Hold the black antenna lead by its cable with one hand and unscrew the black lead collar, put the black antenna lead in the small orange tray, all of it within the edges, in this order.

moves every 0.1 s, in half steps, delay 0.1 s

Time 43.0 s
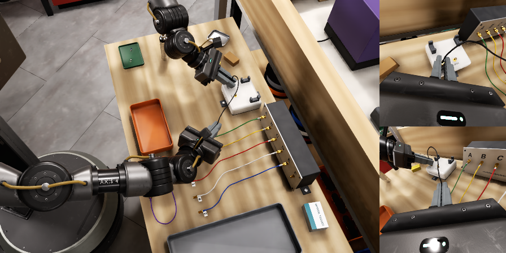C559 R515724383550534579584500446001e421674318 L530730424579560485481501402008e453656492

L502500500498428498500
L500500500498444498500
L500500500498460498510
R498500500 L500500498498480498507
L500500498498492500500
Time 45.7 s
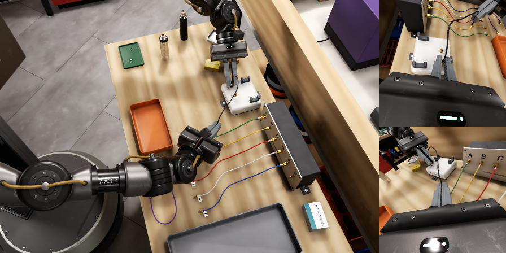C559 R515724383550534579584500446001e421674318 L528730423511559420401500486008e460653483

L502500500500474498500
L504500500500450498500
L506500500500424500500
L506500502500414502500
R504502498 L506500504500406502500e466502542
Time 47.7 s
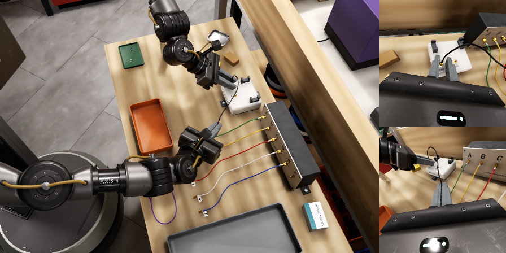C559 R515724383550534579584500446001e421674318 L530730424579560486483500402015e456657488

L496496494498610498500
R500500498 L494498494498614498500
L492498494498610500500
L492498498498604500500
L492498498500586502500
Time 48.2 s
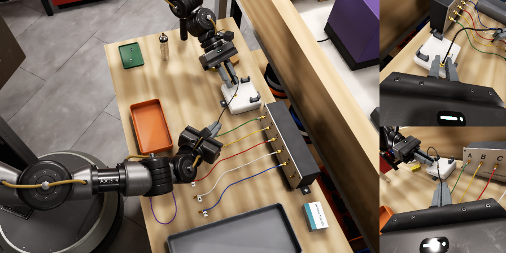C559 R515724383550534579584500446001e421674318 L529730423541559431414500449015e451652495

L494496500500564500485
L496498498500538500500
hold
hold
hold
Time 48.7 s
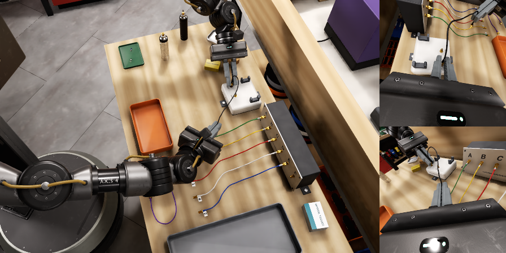C559 R515724383550534579584500446001e421674318 L528729423512559420401500485008e460653484

L502500500500484500500
L504500500500460500500
L506500500500434500500e457490568
L506500502500418502500
R502502500 L506500504500410502500
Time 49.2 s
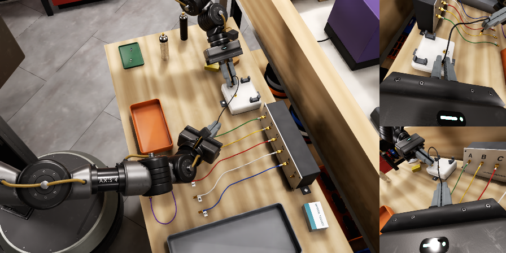C559 R515723384550534579584500447001e421674318 L529729423534558427409501458008e455652491

L506500504500406502500
L506500504498404502500
L504500504498404502500
R500500500 L504500504498410502500e532522452
L502502502498416502500
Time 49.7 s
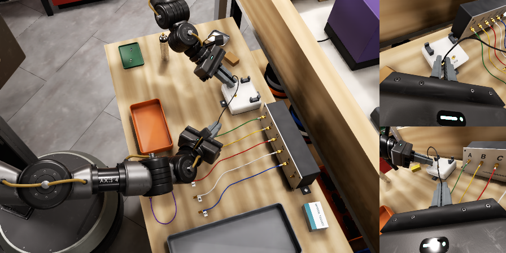C559 R515724383550534579584500446001e421674319 L530729424575559471464501407008e451655495

L502500502498432498500
R500498498 L500500500498452498510
L500498498496474498507
R500498500
L500498500498496500500
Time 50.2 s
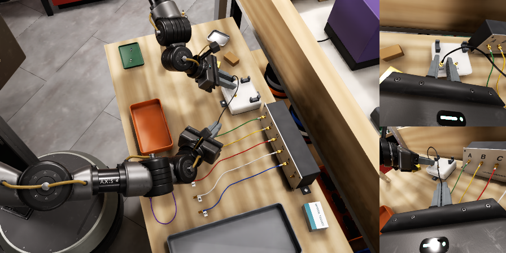C559 R515724383550534579585500447001e421674318 L530729425581559505506500400018e458660484

hold
R498500500
hold
hold
hold
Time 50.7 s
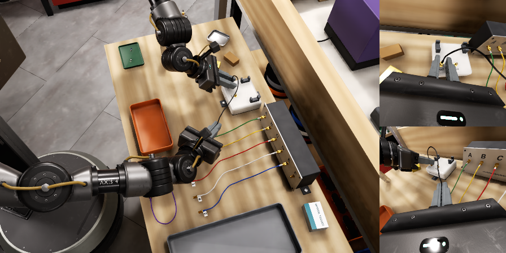C559 R515724383550534579584500446001e421674318 L530729425581559505507500400015e458660483

hold
hold
hold
R500500500 L498502500
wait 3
L498502498500530500500
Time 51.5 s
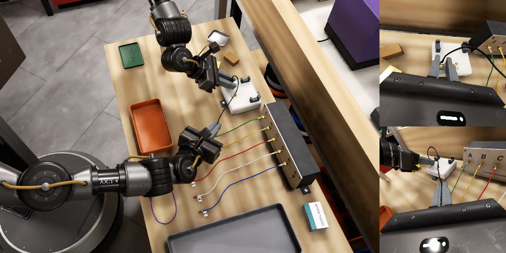C559 R515724383550534579584500446001e421674318 L530730425581559505507500400015e458661483

L498502496500562502500
L498498498500592500500
L498494496498604498500
L496496494498612498500
L496496492498614498500
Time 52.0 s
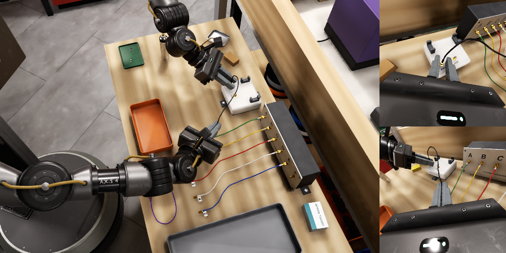C559 R515724384550534579584500446001e421674318 L529730424574560468460500408015e452654494

L494498494500610500500
L492498498500604500500
L492496500498588500500
L494496500498564500485
L496496500500538500500
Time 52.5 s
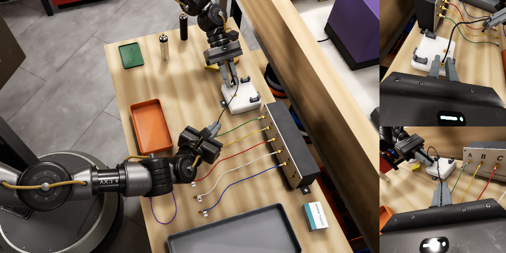C559 R515724383550534579584500446001e421674318 L528730423525559423405500469015e456652490

hold
hold
hold
L502498500500484500500
L502498500500462500500
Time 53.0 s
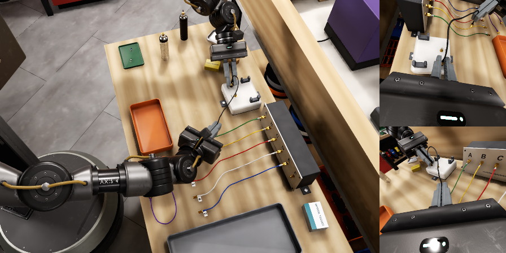C559 R515724383550534579584500446001e421674318 L528730423512559420401500485008e460653484

L504498500500436500500e459490566
L506500502500418500500
L506498502498408500500
R502502498 L506498504498404502500
L504498504498406502500
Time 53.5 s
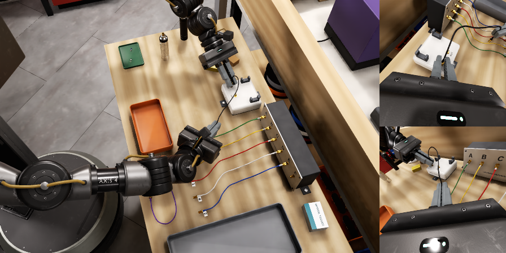C559 R514723383550534579584500446001e421674318 L529730423550559437421501438008e451652496

L504498504498406502500e517512475
L504500504498410500500
R498498500 L502500502498418500500
L502498502498434500500
L502498500498452500510
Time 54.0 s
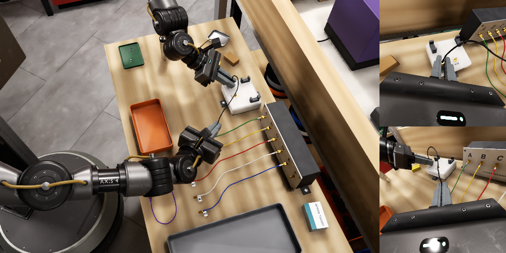C559 R515724383550534579584500446001e421674318 L529730425580559487484501401008e455656490

L500498500498472498507
L500498500498486498500
hold
R500500500
L500502496500520500500
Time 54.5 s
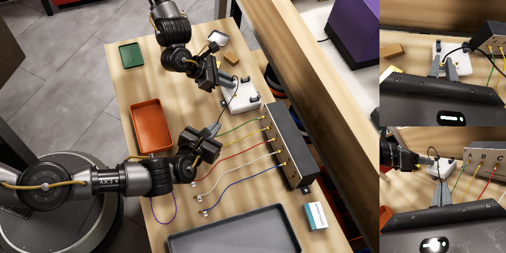C559 R515724383550534579584500447001e421674318 L529729425581559506507500400015e458660483

L500502494500550502500
L500500498500580500500
L498496496498598500500
L496496496498610498500
L494496494498612498500
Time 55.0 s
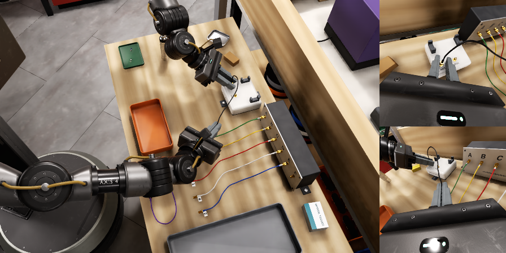C559 R515724383550534579584500446001e421674318 L530730424576560473466500406015e453654493

L492498494498612498500
L492498496500608500500
L492498498500598500500
L494498500500574502500
L494498500500548502485
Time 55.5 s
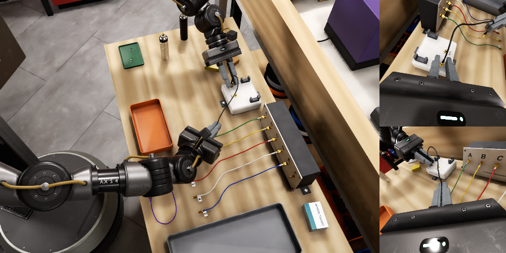C559 R515724383550534579584500446001e421674318 L529730423529559425407501464015e455651491

L496498500500524500500
hold
hold
hold
hold
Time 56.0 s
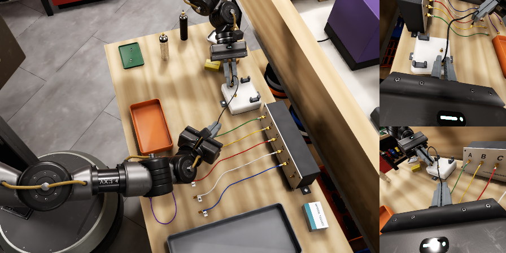C559 R515724383550534579584500446001e421674318 L528730423512559420401500485008e460652484

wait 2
L502498500500476500500
L504498500500452500500e465488556
L506500500500426500500
L506500502500416502500
R502502498 L506498504498408502500
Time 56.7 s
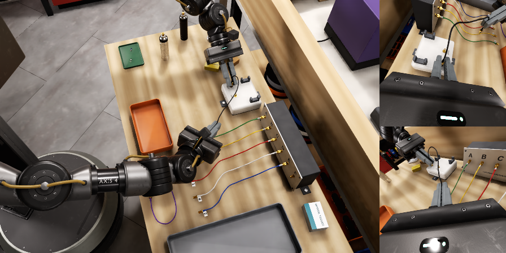C559 R514723384550534579585500447001e421674318 L528730423532559426408501461008e455651491

L504498504498408502500e485506517
L504498504498408502500
L504500504498406502500
R500498500 L504500504498406502500
L502502502498410500500
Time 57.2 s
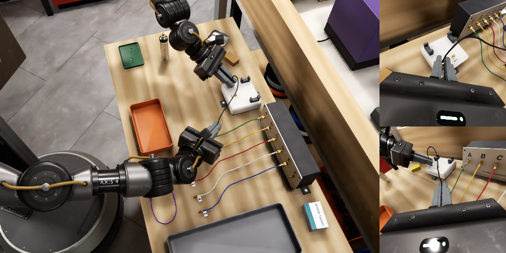C559 R515724383550534579584500446001e421674318 L529730424574559469461501408008e452653494

L502500502498420500500
R498500502 L500500502498430498500
R498500500 L500500500498444498500
L500500500498458498500
L500498500498474498500
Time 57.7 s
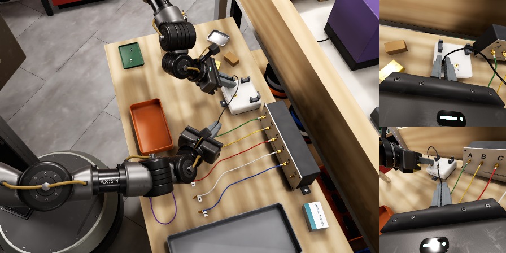C559 R515724383550534579584500447001e421674318 L529729425579559518522501403008e460666476

L500494500
R500498502
hold
hold
hold
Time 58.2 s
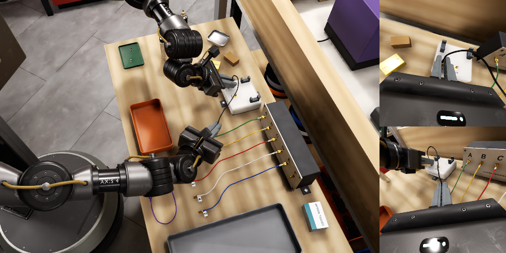C559 R515724384550534579584500446001e421674318 L529729426576559527533500406008e460672470

L500494500500500500510
L500494500500500498507
hold
hold
hold
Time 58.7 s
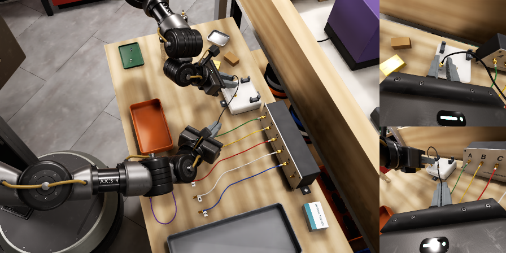C559 R515723383550534579584500446001e421674318 L530728426577558527533500406015e460672470

L500502498500512500500
L500506496500532502500
L500506498500550502500
R498498500 L498506498500562502500
L496502498500570500500
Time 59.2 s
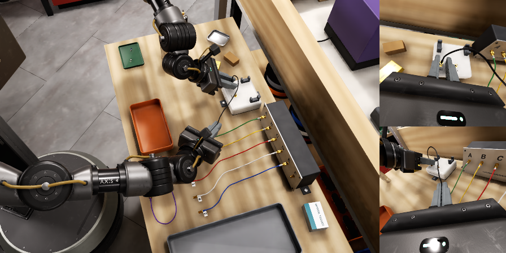C559 R515724383550534579584500446001e421674318 L530730425580559511513500401015e460663477

R500500498 L496498494500578500500
L496496494498588498500
L498496494498592498500
L496498496498590498500
L494498496498574500500
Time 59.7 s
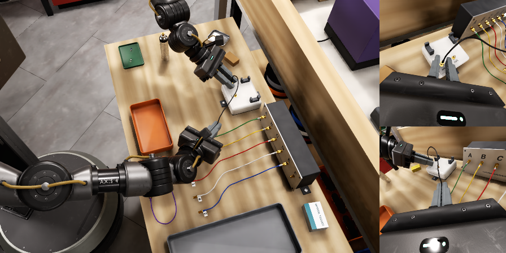C559 R515724383550534579584500446001e421674318 L530730424570559461451500413015e453652494

L496498498498554500500
L496498498500534500485
hold
hold
hold
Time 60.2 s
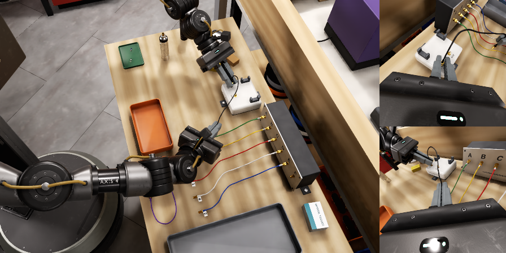C559 R515724383550534579584500446001e421674318 L529729423554559440425500434009e451650496

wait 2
L500500500500488500500
L502500500500466500500
L504500502500442500500e504504494
R500500500 L504500504498424502500
L504500504498414502500
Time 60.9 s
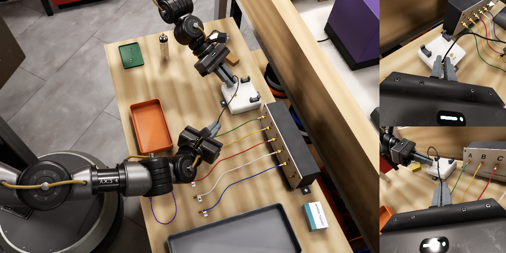C559 R515724383550534579584500446001e421674318 L529729424567559455444501417008e451651496

L502502504498410502500
L502502504498416500500
L502502502498426500500
L500502502498438500500
L500500502498454498500
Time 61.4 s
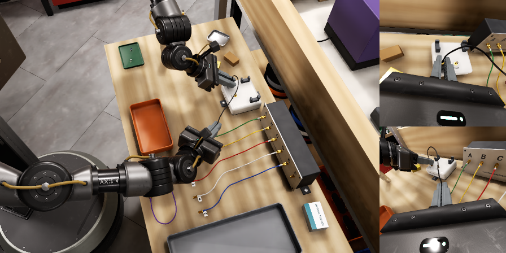C559 R515724383550534579584500447001e421674318 L530729425580559507508501400008e459657483

L500500502500468498500
L500498500500482500500
L500494500
hold
hold
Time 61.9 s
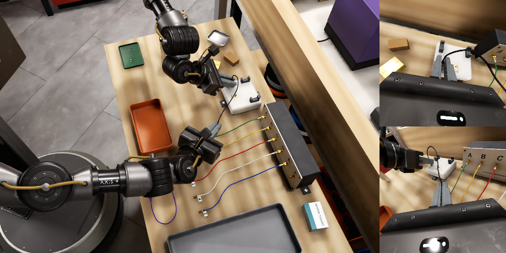C559 R515724383550534579584500446001e421674318 L530729425578559521527500404008e461666473

hold
L500488498
L500476498
L498466498500502502500
L496466496502506504500
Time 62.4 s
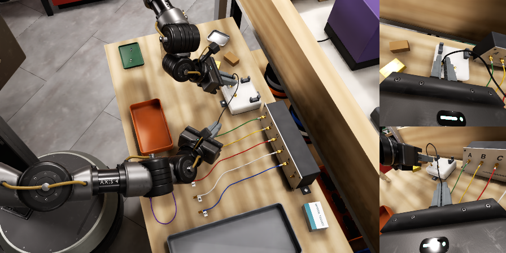C559 R515724383550534579584500446001e421674318 L530726425578559521526500404008e461666473

L493468490504512508500
L491468482505520512500
L487466477507526516500
L485462473509532520500
L483460471511534523500
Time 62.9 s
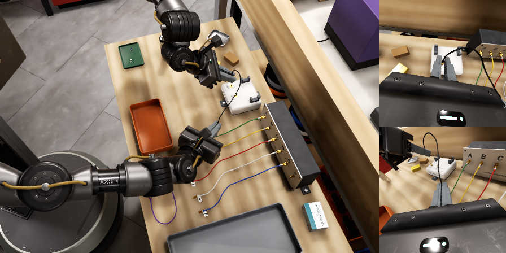C559 R515724383550534579584500446001e421674318 L528718422575565513512505401008e462663474

L483458471511534523500e514448503
L481458471509534522500e514438505
L481458471509534522500e514434505
L479458471509534522500e512436501
L479458473511534523500e512438497
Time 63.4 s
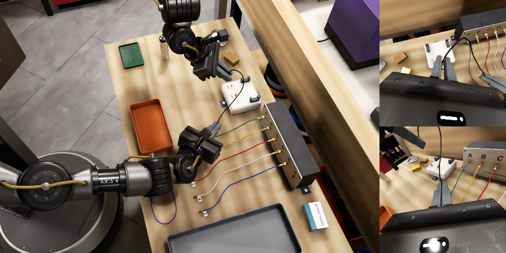C559 R515724383550534579584500446001e421674318 L523709415564577498483512402008e465651475

L479458471509536522500e508434492
L479460471509536522500e507436488
L480458469509536522500e507436484
L477460471509534522500e509444478
L475462471509534522500e507442476
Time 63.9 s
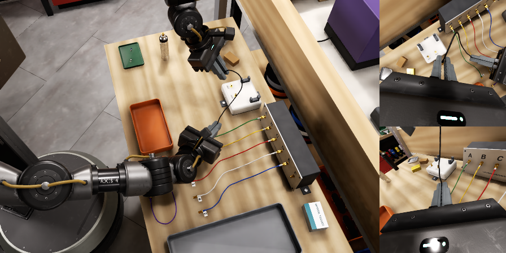C559 R515724383550534579584500447001e421674318 L519699408547587489453514413008e467636473

L475460471509534522500e507442470
L476460469511534523500e508440462
L476460469511534523500e506438458
L476460469511536523500e504436454
L475460471509534522500e502438452
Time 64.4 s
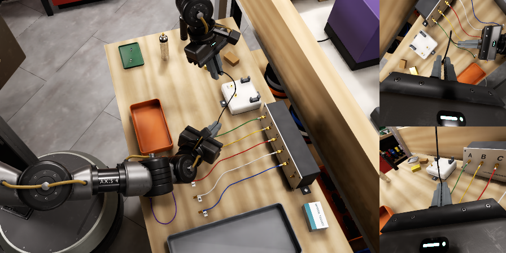C559 R515724383550534579584500446001e421674318 L513690401527595485429509430008e469622466

L477462473509532520500e500442452
R500500500500500500529 L479466477507528518500e498446452
R500500500 L483474481505524514500e498456458
L489480485504516510500e498468468
L494490492504508506500
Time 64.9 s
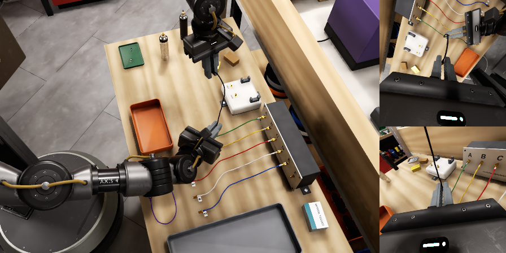C559 R515724383550534579584500446011e421674318 L509682395509599487414501449008e469609455

hold
hold
hold
hold
hold
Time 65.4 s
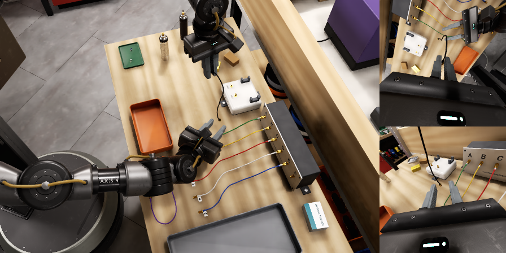C559 R515724383550534579584500446030e421674318 L508682395507599488413500451008e469607452

R491492482
R480484461 L498498500
R465474428500500502500 L494498502
R452466412498500502500 L488496501e493488512
R443466401492500506500 L482494507e491484516
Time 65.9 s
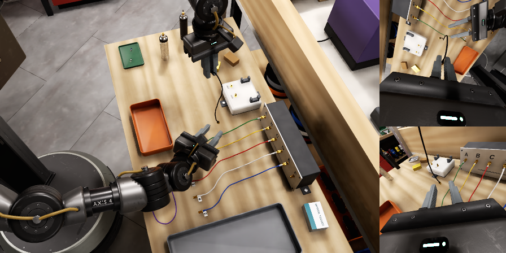C559 R511721375550535579584500446030e418678305 L508681395507599488413500451008e468607453

R435470403488498507500 L473492511e489480521
R433474401486498509500 L465490516e487478527
R431478400483498511500 L457490518e482472531
R431478402481500513500 L449488520500502500500e476464535
R435478407481500513500 L441490523e474466541
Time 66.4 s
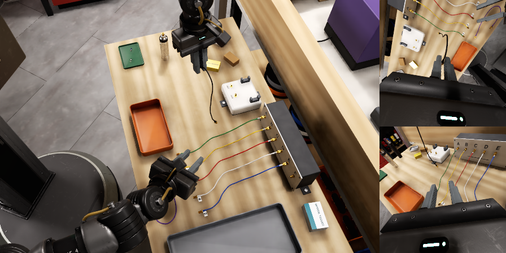C559 R496714352548546574584499446030e408681275 L500680398507599488413500451008e466602458

R442482421483498511500 L431492529
R457486440488498509500 L424496532
R476494469 L418500534
R491498488 L416502536
L414504536
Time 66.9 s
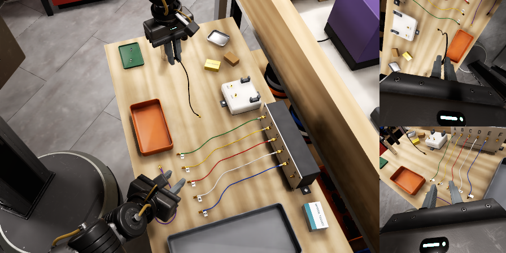C559 R486711337545557569584500446030e401675260 L483678404508599488412501452008e460598469

L418502532500500502500e478496543
L427502528
L435502525
L443502523
L449502520
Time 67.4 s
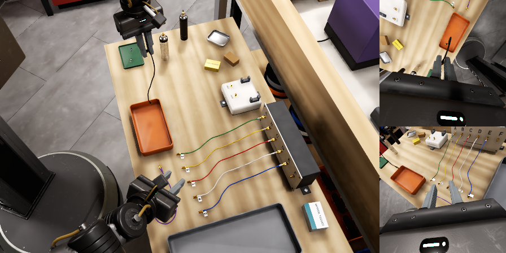C559 R486711337544557569584500446030e401675259 L466679411507599488412500452008e455598479

L459502516
L467502512
L475500511
L482500507
hold
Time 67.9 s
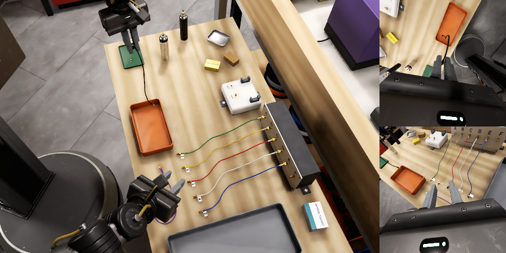C559 R486711337544557569584500446030e401675259 L457679415507599488412500452008e453598483

hold
hold
hold
hold
hold
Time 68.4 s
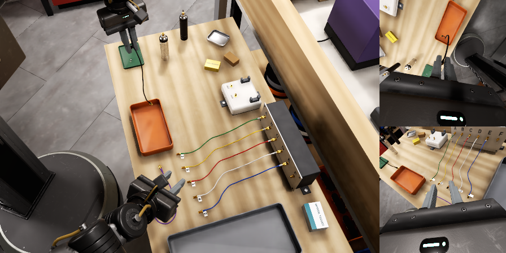C559 R486711337544557569584500446030e401675259 L457680415507599488412500452008e453598483

hold
hold
hold
hold
hold
L502508500
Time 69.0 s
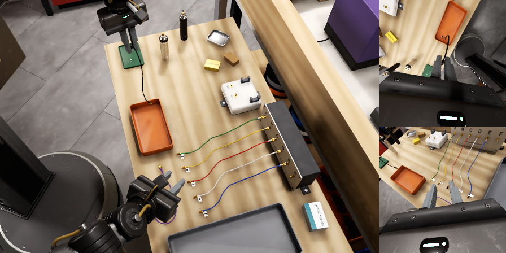C559 R486711337544557569584500446030e401675259 L457680415507599488412500452008e453598483

L506518502
L512530503500502500500
L514536503e510518498
L514538503
L512536503
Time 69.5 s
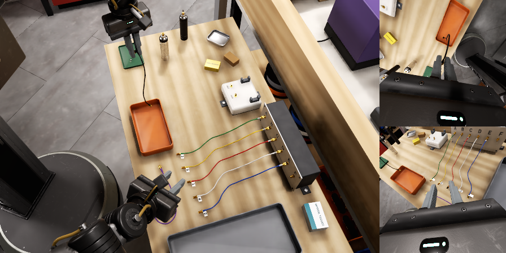C559 R486711337544557569584500446030e401675259 L459685415506599488412500452008e454601483

L508534500
L508532498
L508532492
L509534480
L512538465
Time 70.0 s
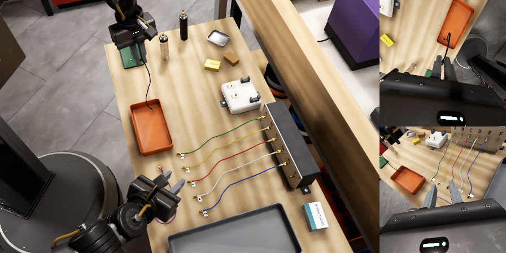C559 R486711337544557569584500446030e401675259 L461693415506599488412500453008e457606482

L514544453
L517550441
L517556435
L515560433e536532422
L513564437e532538425
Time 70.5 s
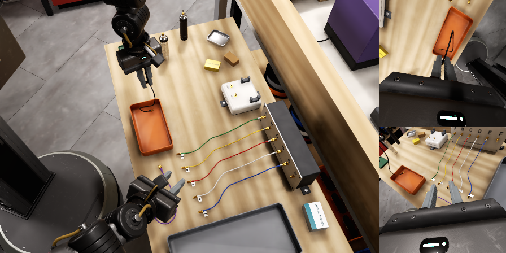C559 R486711337544557569584500446030e401675259 L465705403506599488412500452008e466612468

L509572442e528544429
L504578450
L500580460
L498576468
L495572478
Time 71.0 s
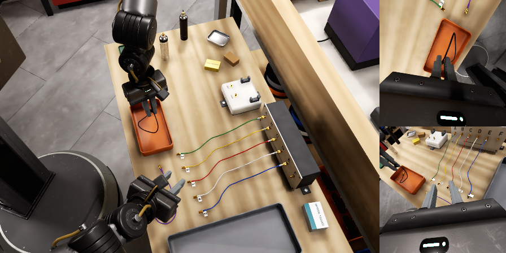C559 R486711337544557569584500446030e401675259 L466722390506599488412500452008e472623452

L495566484
L495560490
L496554494
L496544498
L496534498
